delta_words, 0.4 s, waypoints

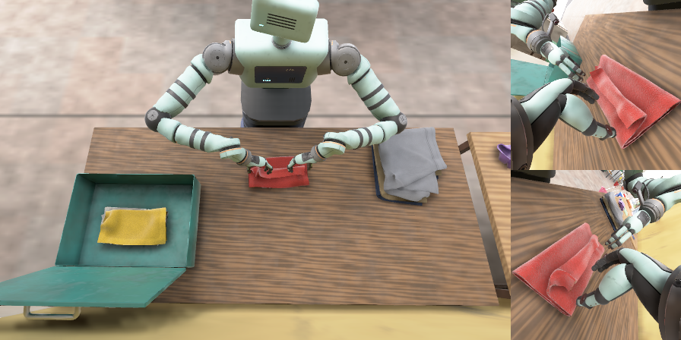R 1 1045 363, 1 98 -21, 100 0 4, 57, tips 12 4 105, 18 68 105, 3 78 106. L 169 1046 373, 1 98 -20, 100 0 5, 58, tips 13 -2 105, 18 -72 105, 4 -73 105. Base. Camera 1135, -1 94 33, 100 1 0

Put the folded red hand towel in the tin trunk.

R right 2 down 12 near 20 tipaway 12 cw 1 close 9t500508500i500497500m500495500 L left 2 down 12 near 24 tipaway 12 cw 1 tipleft 1 close 7t500496500i501500500m500501500 B500500500
